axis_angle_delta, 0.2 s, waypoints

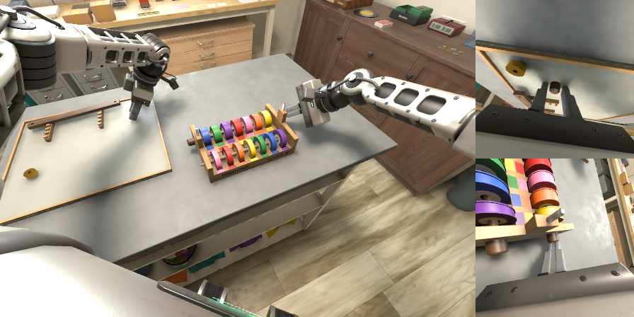R 600 38 41, 18 72 -67, 55 49 67, 0. L 486 489 23, -33 47 -82, -82 -57 0, 27. Base. Head 18 52. Camera 112 23 426, 59 19 -79, 31 -95 0

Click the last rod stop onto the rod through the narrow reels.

right position: -0.1 0.1 0.0; rotation: 0.47 0.45 0.76 0.2
left position: 0.1 0.0 0.0; rotation: 0.31 -0.95 0.01 0.5; gripper: 0.0
base: 0.0 0.0 0.0
head: -0.1 0.0
